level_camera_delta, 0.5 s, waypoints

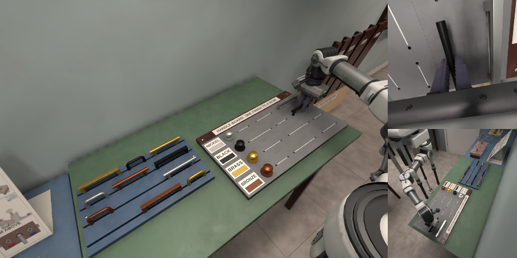R 440 561 660, -1 100 2, -53 -2 85, 11. Base. Camera 613, -6 71 70, 100 8 0

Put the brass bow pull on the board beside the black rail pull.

R499494501500500500516 B500499500
